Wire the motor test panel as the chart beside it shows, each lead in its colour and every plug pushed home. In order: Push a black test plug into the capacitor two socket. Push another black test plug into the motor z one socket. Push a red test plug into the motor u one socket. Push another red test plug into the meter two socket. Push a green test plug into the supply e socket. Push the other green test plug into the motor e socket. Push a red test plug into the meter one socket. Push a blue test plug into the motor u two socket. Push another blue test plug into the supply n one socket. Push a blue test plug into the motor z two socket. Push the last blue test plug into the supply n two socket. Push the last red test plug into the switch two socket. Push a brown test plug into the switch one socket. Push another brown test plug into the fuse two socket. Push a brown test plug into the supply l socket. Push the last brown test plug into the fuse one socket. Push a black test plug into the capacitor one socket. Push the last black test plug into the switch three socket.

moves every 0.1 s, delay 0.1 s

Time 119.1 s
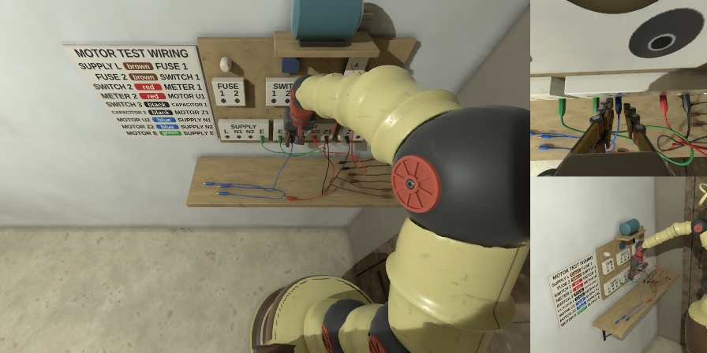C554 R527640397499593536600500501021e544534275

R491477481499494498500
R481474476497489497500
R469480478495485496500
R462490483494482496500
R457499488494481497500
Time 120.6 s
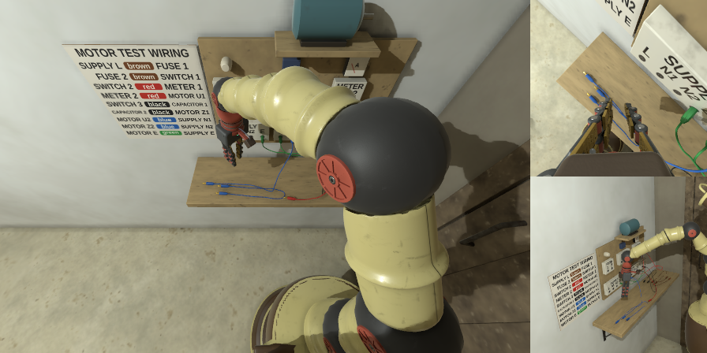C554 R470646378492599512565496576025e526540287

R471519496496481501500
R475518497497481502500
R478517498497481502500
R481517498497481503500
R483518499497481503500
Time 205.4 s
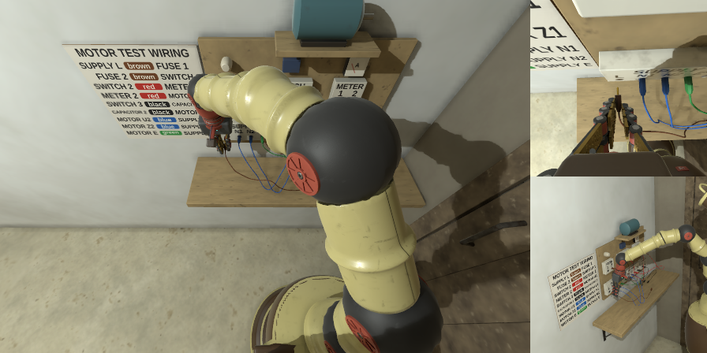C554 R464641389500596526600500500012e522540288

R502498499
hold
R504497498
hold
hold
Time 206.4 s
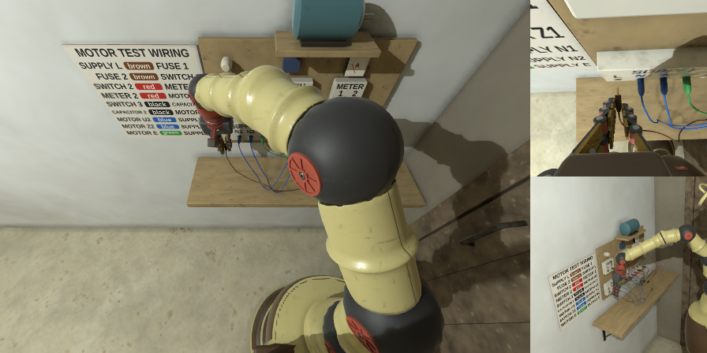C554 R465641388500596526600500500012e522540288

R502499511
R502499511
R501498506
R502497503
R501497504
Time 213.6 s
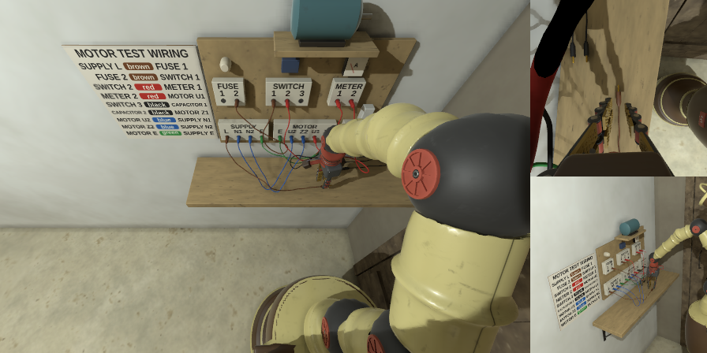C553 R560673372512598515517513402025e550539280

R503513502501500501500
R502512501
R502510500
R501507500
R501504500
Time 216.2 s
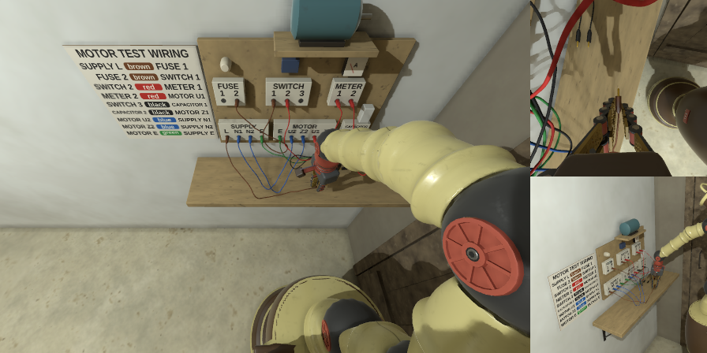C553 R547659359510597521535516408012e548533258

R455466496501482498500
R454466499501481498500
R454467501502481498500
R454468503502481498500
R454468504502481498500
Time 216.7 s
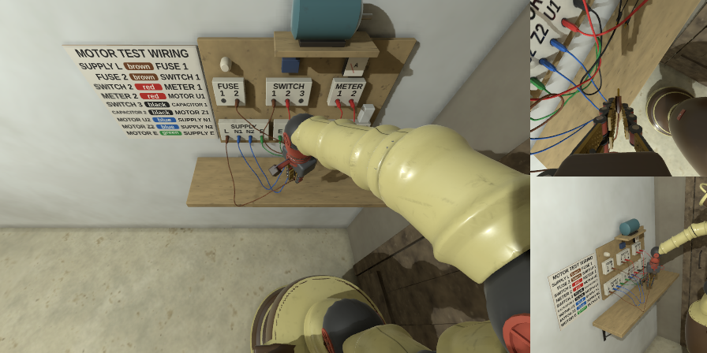C553 R523643359508596527563516424012e549531250

R454467506503481497500
R455467508503481497500
R455467510503481496500
R456467512503481496500
R457467514503482496500
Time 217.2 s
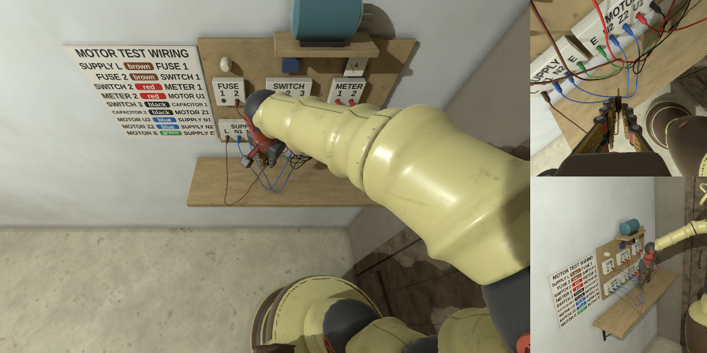C553 R500627363505594534586514450012e547530253

R458466517504482496500
R460466519504482495500
R461466521504483495500
R463467524504483495500
R466469527504484495500
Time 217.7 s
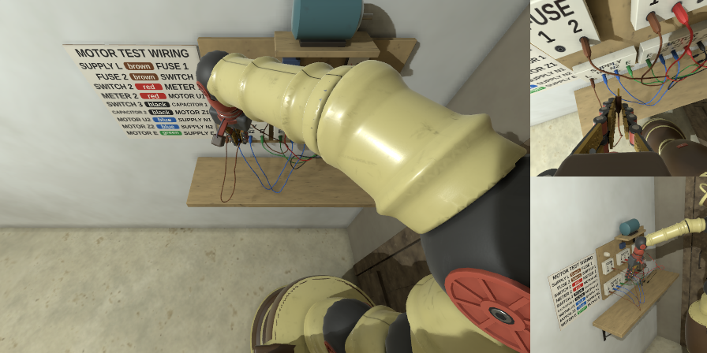C553 R479610374502591541598507479012e540530262

R470473528504485495500
R477480529504488496500
R484489527503491497500
R492496521502494499500
R497499514502496500500
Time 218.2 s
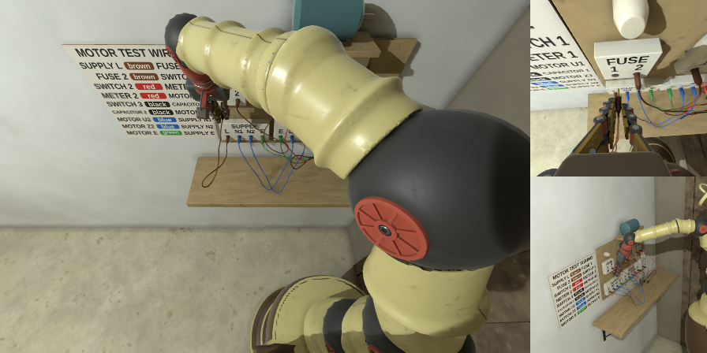C554 R468602388500590545600500499012e531532273

R501499506
hold
hold
hold
hold
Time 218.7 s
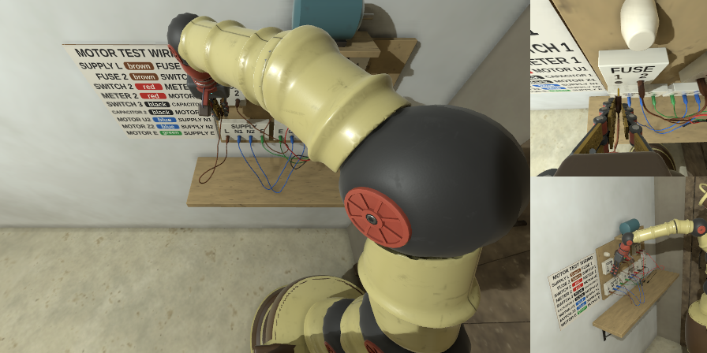C553 R467602390499589546600501501012e531532274

hold
hold
R502499503500499499500
R503500507500498499500
R502500508
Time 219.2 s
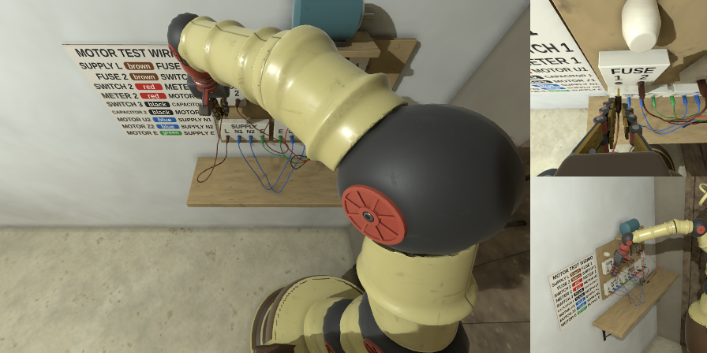C553 R468603391500589545600499502012e530533275

R501498505500499500500
R501497503
R502496502
R502494502
R502493502
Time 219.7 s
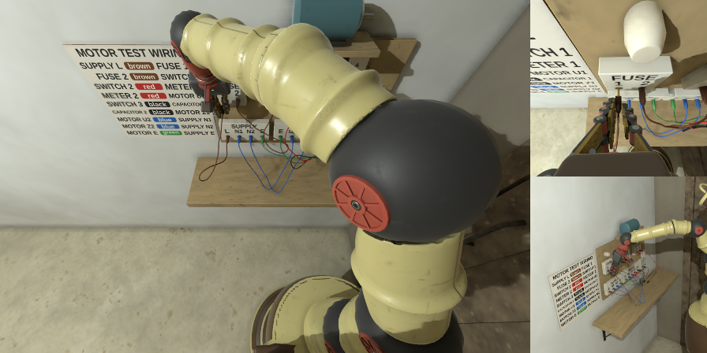C553 R468602394499589545600499503012e530533277

R501492501
R501490501
R501489502
R501490503
R501493504
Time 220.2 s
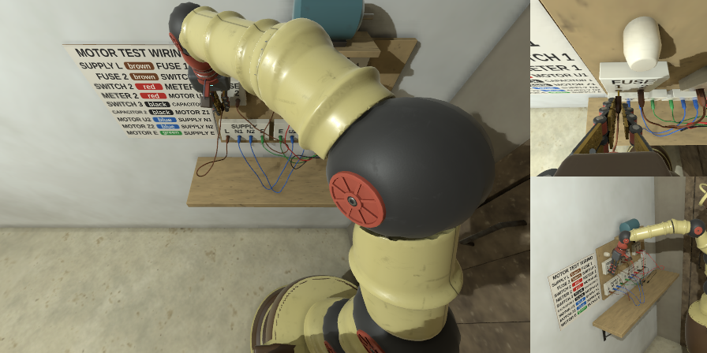C553 R468600394500590544600499503012e529533278

R501496505
R501497506
R501498508
R501498510
R501498510
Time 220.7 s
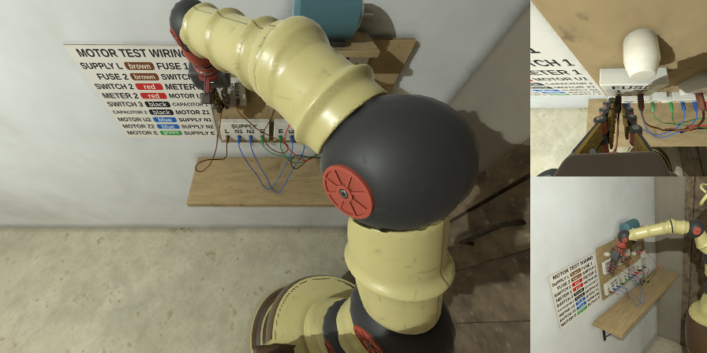C553 R468600397500590544600499503012e528534281

hold
hold
R501498503
R501498501
R501498500
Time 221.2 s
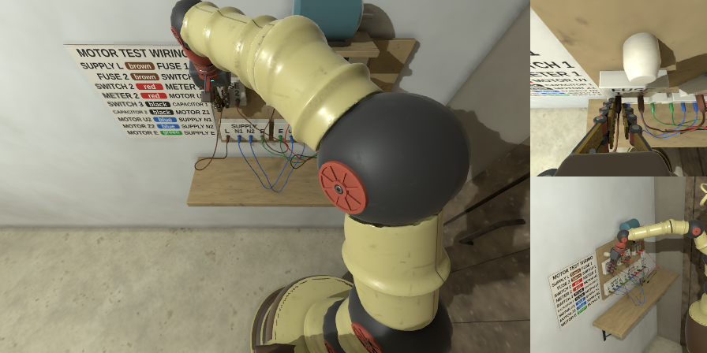C553 R468600397500590544600499503012e528534281

hold
hold
R501498501502500500514
R501498501502500500509
hold
hold
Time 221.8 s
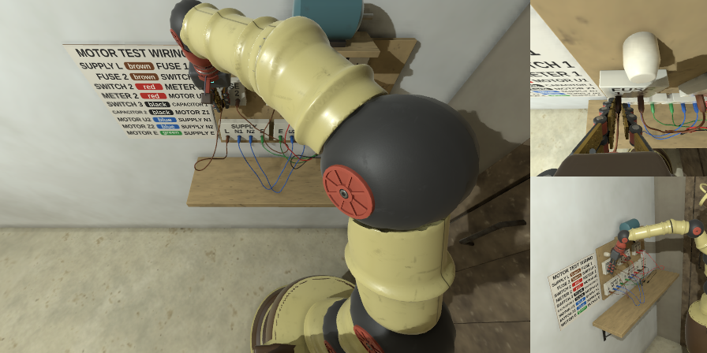C553 R468600397500589545600499503012e528534280

hold
hold
hold
R501499498500500500500
R502495495
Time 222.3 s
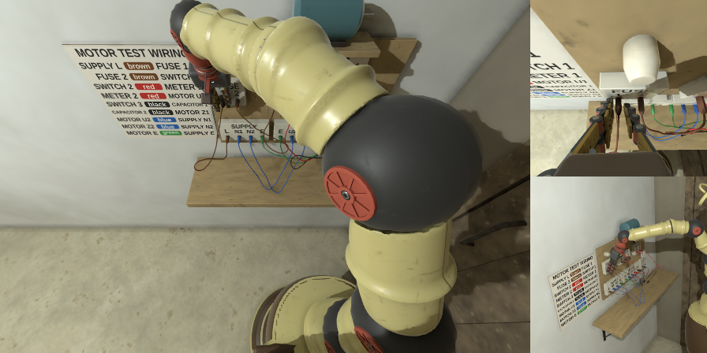C553 R468600397499589546600499503021e529534279

R502489490500499500500
R506482478500496499500
R512480465500492497500
R522484457500488495500
R532495456500485493500
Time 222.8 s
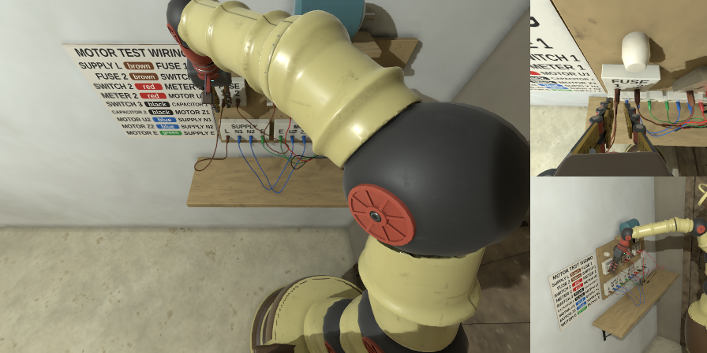C554 R471594386498589546599496511021e536530267

R541504461499483492500
R548508468499483491500
R552507475499483492500
R554507478499483492500
R555506481499483492500
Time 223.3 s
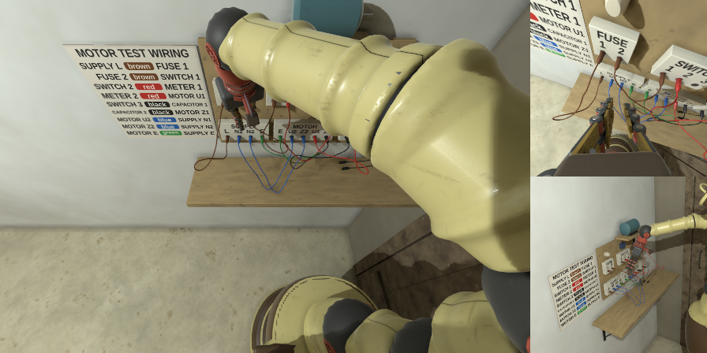C553 R493596370497589545590483540021e551528247

R556505484500483491500
R557504486500484492500
R558504488500484492500
R559504489500485492500
R559504490500485492500
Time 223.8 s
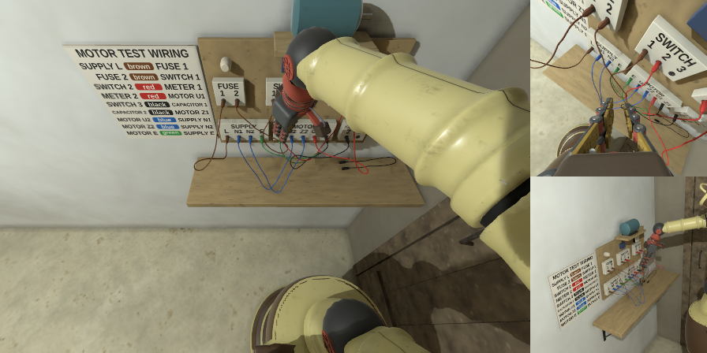C553 R521600363495590544571472565021e554530231

R558504492500485492500
R559505493500485492500
R559507495500485492500
R559508497500485492500
R559511499501485492500
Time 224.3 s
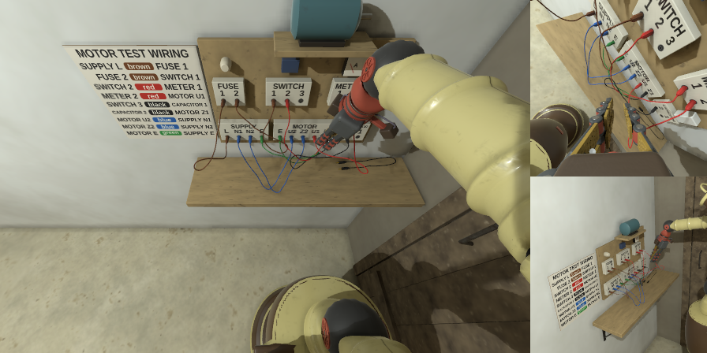C553 R551603360493590543547465581021e546531227

R558515501501485492500
R556519504501485492500
R553523508500485492500
R549528513500486492500
R545533517501487493500
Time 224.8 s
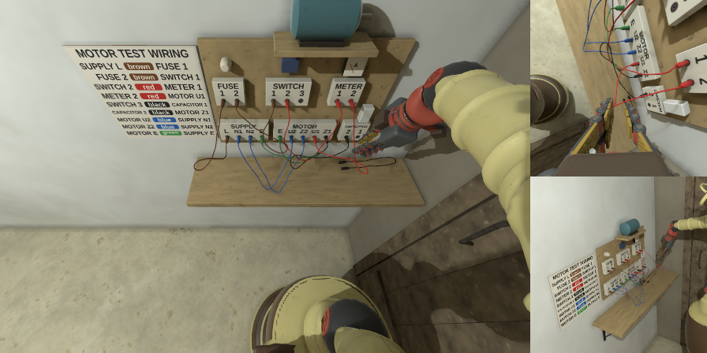C553 R578613362492590542518460590021e545530241

R538537521501488494500
R532541524501490494500
R524544527501491495500
R517545529501492496500
R511545531501494496500
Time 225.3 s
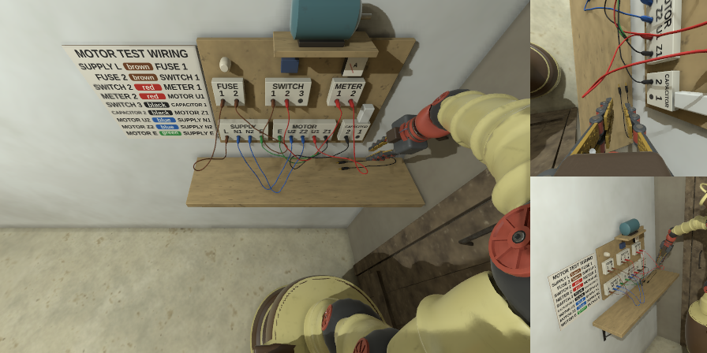C553 R594634374491591541496459591021e555532263

R506546532501495497500
R501546533501496497500
R498546534501496497500
R495544532501496498500
R493540530502497498500
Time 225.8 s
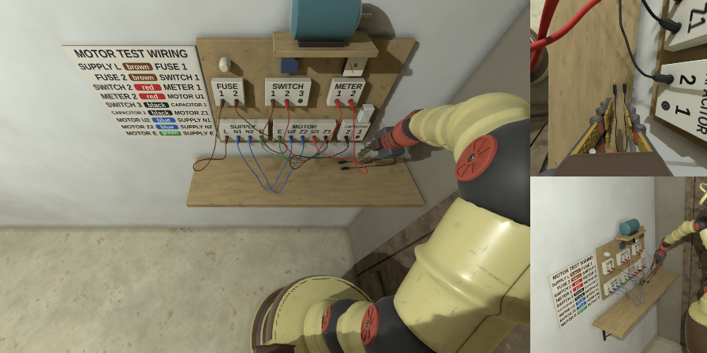C553 R596658391491591540485459590021e565541285

R492532524502498498500
R492521517501498499500
R495511509
R497504503
R498500500501500500500
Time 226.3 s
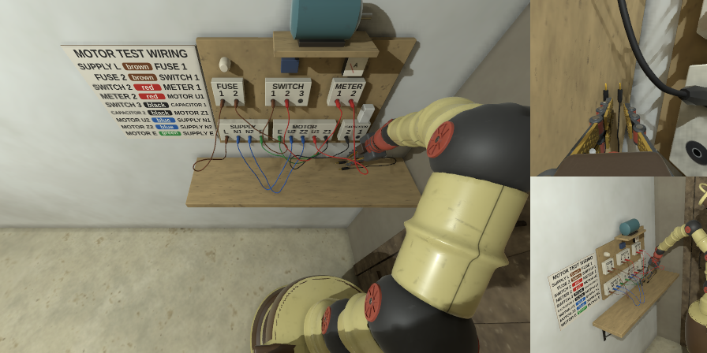C554 R594671400491591540481459589021e567546293

hold
hold
R498504503
R497510506501499500500
R495514508
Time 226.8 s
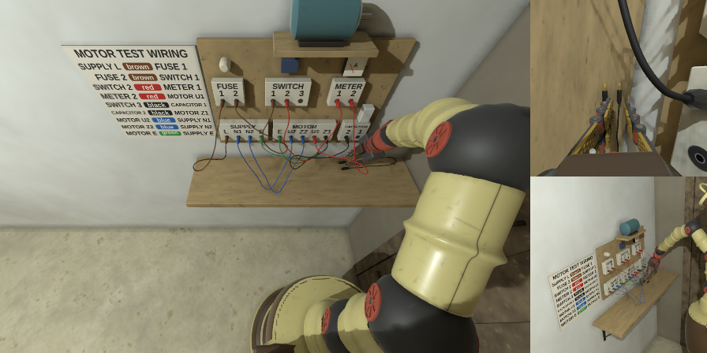C553 R593673401491591541481458589021e567547296

R496514507
R497512505
R498509503
R499504501
R499503500500500500489
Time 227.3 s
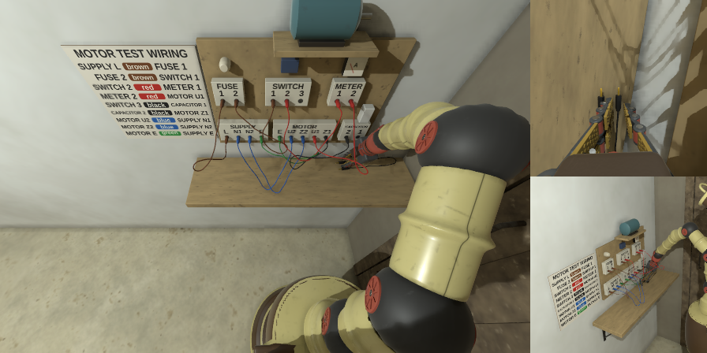C554 R592679404491591541480458588021e568550300

hold
hold
hold
hold
hold
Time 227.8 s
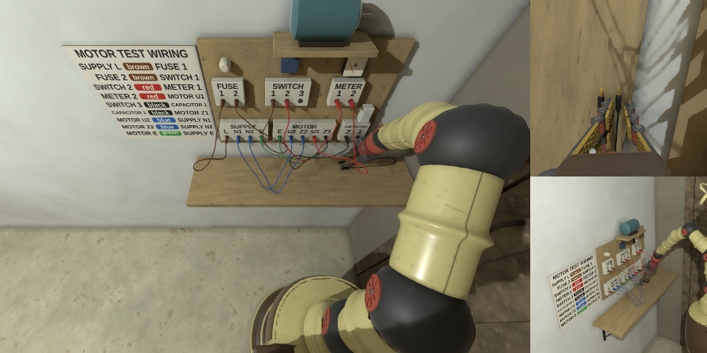C553 R592680405491591541480458589013e568551300

hold
R500500494
R501500489
R502500484
R502500481
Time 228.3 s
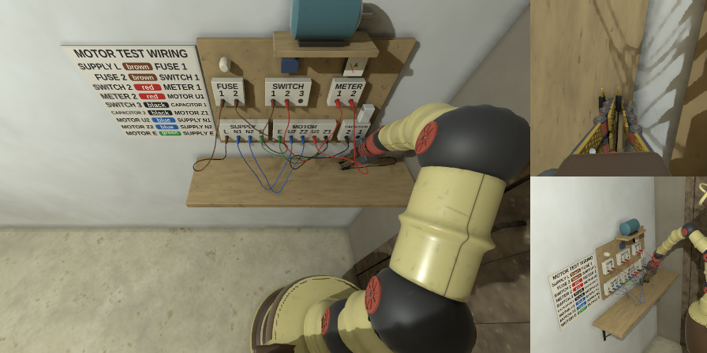C554 R592679402491590542480457588012e568550297

R502501482
R502501485500500500507
R501502490
hold
hold
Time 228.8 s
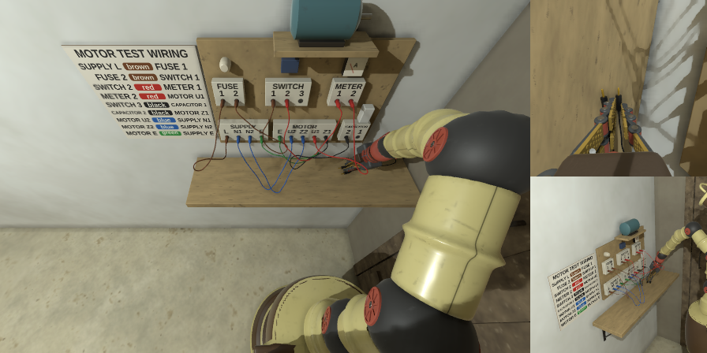C553 R593679397491590543480456588010e568548294

hold
hold
hold
hold
R499502498498500499500
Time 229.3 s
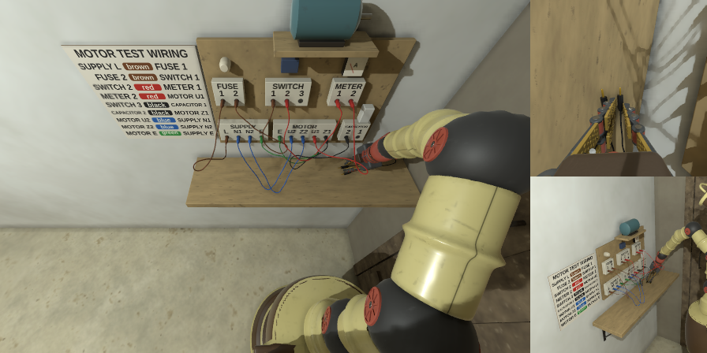C553 R593679397491590542480457588018e568549294

R499502498495499499500
R499502499491499498500
R498503500489500498500
R498503501489500498500
R499505499492500499500
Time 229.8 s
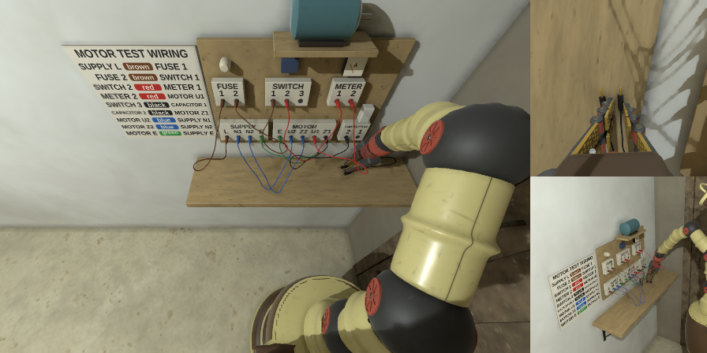C553 R593679397493594532479467592019e568548300

hold
R499505495499500499480
hold
hold
hold
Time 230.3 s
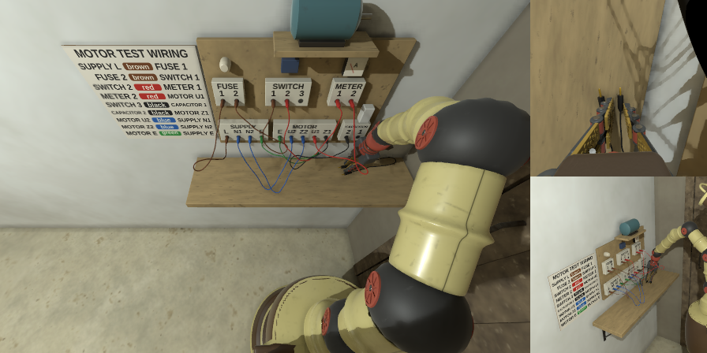C553 R593679398494596529479470593020e568549300

hold
hold
hold
hold
hold
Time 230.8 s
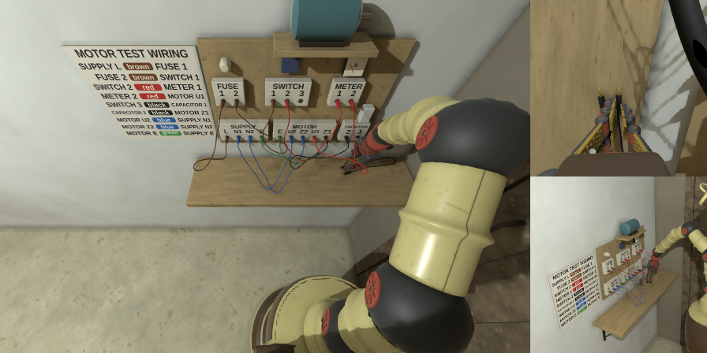C553 R593679398494596529479470593006e568548300

hold
hold
hold
hold
hold
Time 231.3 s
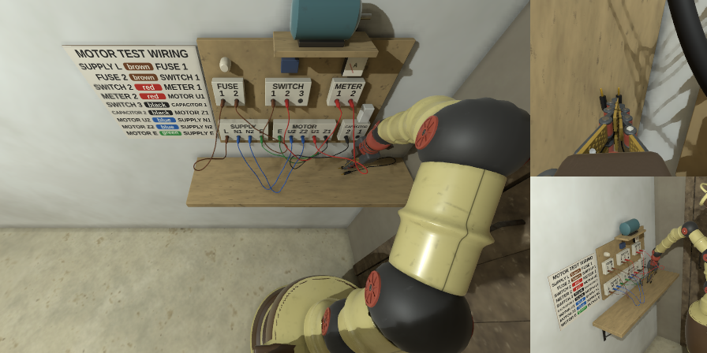C553 R593679398494596528479471593000e568548301

R499502498
R499495498499500500519
R499488497
R500482495
R501480493
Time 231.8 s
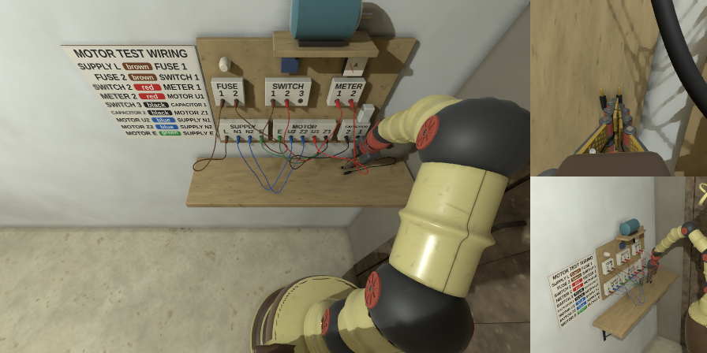C554 R593676396494596527479472594000e566547297

R501482494
R500489497
R499495499
R499499499
hold
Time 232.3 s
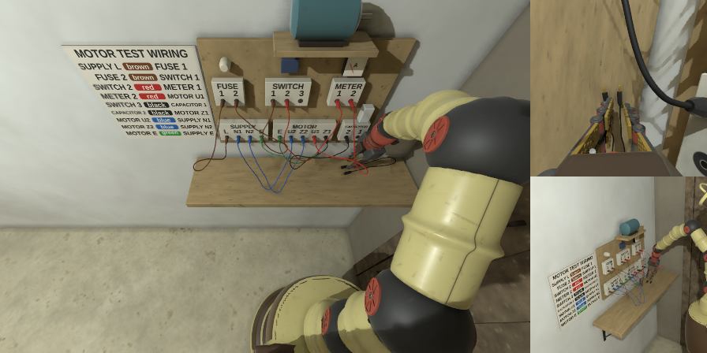C554 R593671395494596527479472594025e566545295

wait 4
R499498499
hold
hold
hold
R499505501500500500494
R499511504501500501500
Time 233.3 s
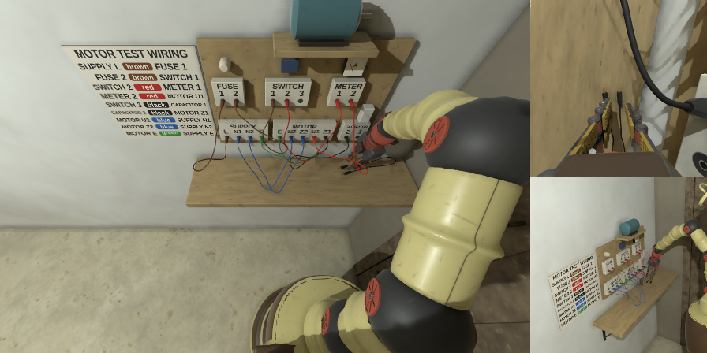C554 R593671395494596527479472594025e566545295

R499516506
R499516506
R498514504
R499510502
R499506500
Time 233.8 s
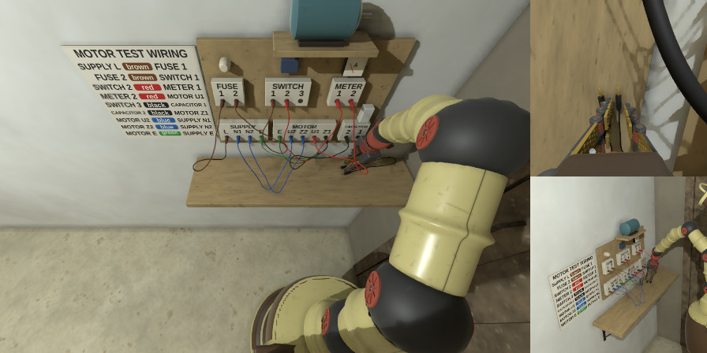C554 R593679398493596528479471593019e568549300

R499505499
R499505499500500500481
hold
hold
R499504501
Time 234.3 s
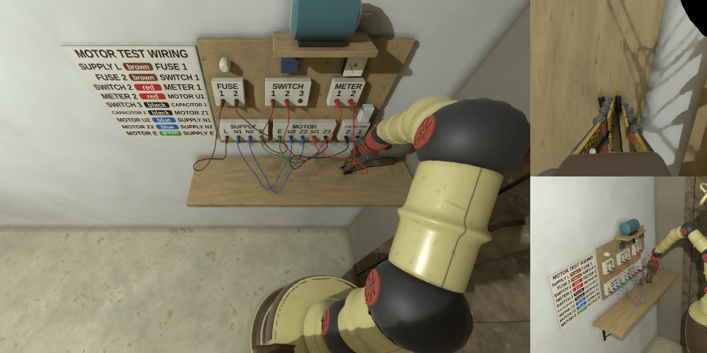C553 R593680399494596528479471593013e568549302

hold
hold
hold
hold
R502495495501503501500
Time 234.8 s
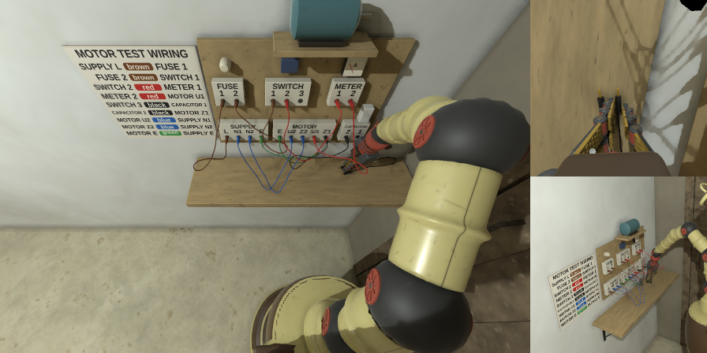C553 R593680399493596528479471593012e568549302

R505486490500507502500
R509476487500513503500
R510471487499517504500
R508475488499519505500
R506479491499519505500
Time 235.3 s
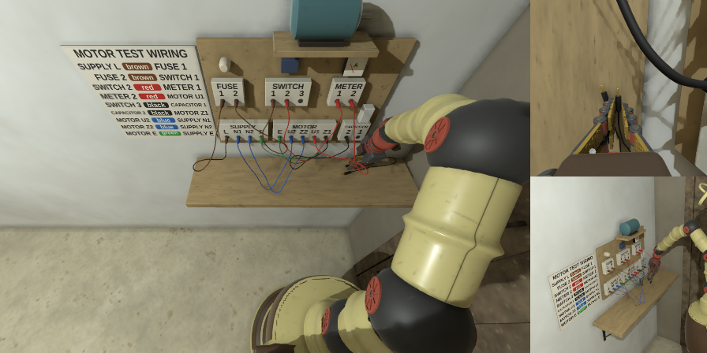C554 R596672394494596529499471596012e567544293

R505480493499519505500
R504479493499520506500
R502478492499520506500
R500478490499519505500
R499476490499519505500
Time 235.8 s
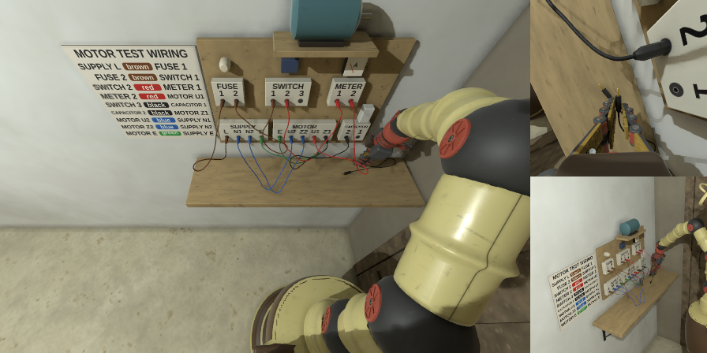C554 R599662390495595530535474590012e565540286

R497475490499520505500
R495474490499520506500
R494474489499519506500
R493474489499519506500
R492474490499519505500
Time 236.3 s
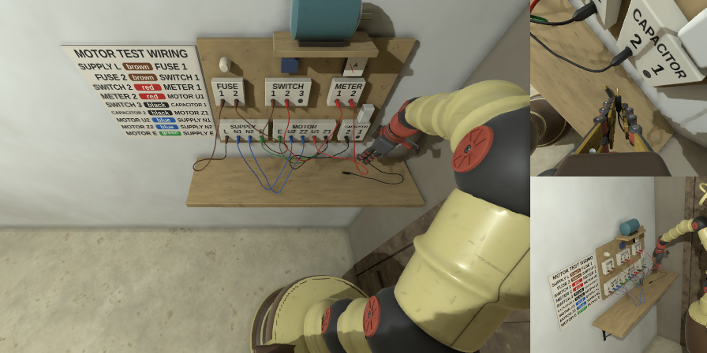C554 R597649385496595530566480572012e561535277

R492477491499519505500
R493480493500519505500
R494483495500519506500
R494485496500519506500
R494489498500519506500
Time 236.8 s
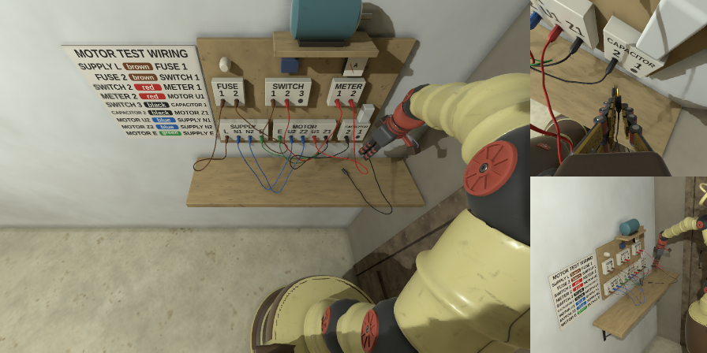C553 R594639382498595530588487545012e557532271

R495492500500520506500
R496496503500520506500
R497500506500519505500
R498507512500516505500
R498511517500513504500
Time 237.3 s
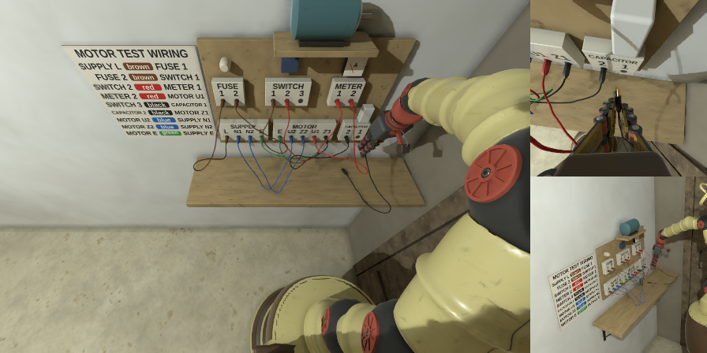C553 R591637384500595531599497512012e557533273

R499512516500509503500
R500508511501505501500
R500503504
hold
R499498499500500500500
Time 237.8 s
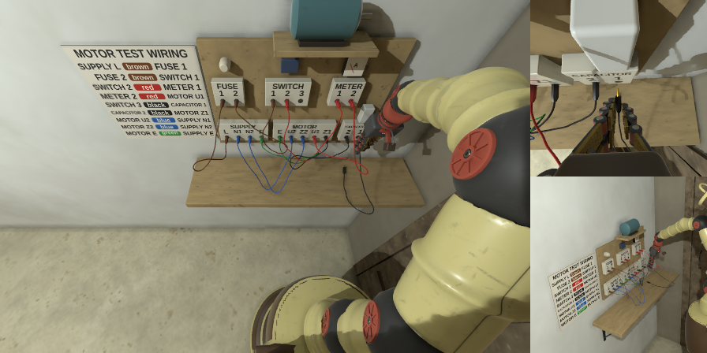C554 R591642390500595531600500501012e558534277

hold
R500499500
hold
hold
hold
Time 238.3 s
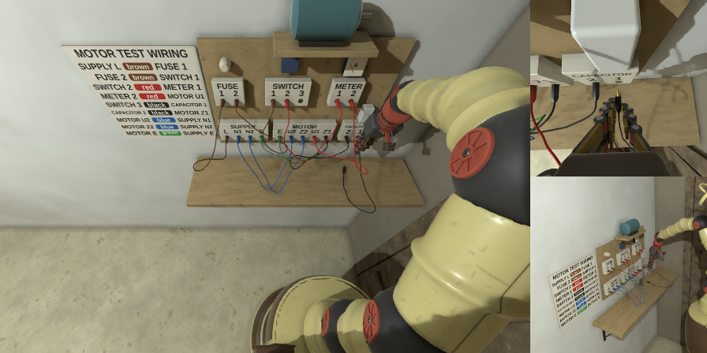C554 R591642390500595531600500501012e559534278

R500498498
hold
R500498499
hold
hold
R501498504
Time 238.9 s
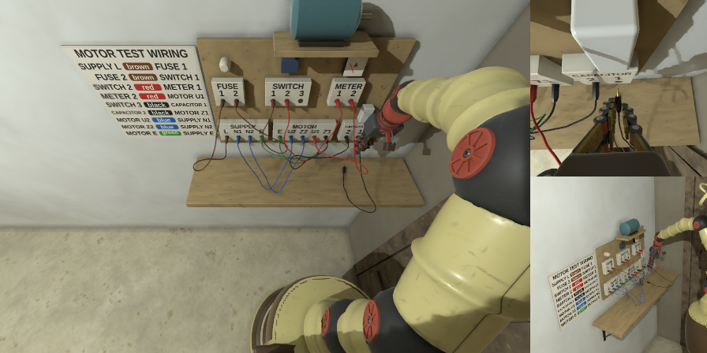C553 R591642390500595531600500501012e559534278

R503498508500499500500
R502499508
R501499505
R499498503
R499497503
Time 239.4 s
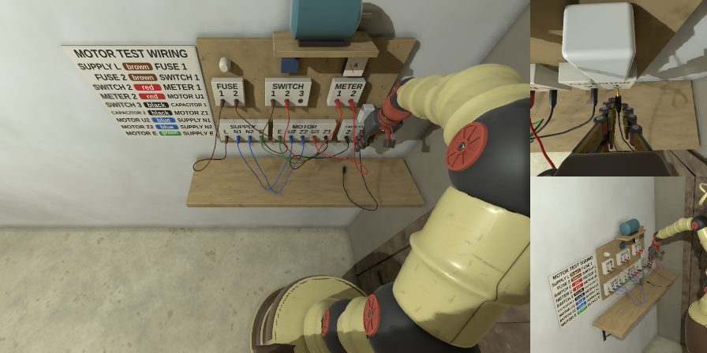C554 R592643393499595530600500502012e560535281

R500495503
R500494501
R500492501501500500500
R500490502
R500489503
